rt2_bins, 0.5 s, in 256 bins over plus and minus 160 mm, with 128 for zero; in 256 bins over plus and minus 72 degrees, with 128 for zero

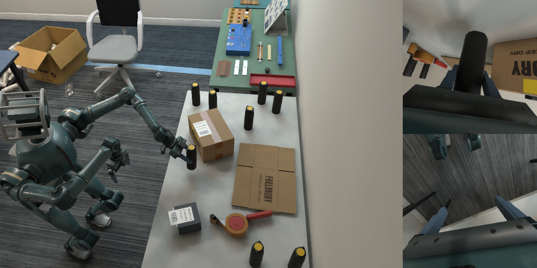R 413 57 185, 0 0 -100, 0 100 0, 110. L 684 301 125, 76 6 -64, -8 100 0, 51. Base. Camera 1181 -686 1496, -27 62 -73, 93 36 -4

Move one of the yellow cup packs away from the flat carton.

0 128 128 128 128 128 128 0 63 175 117 128 127 140 142 128 128 128
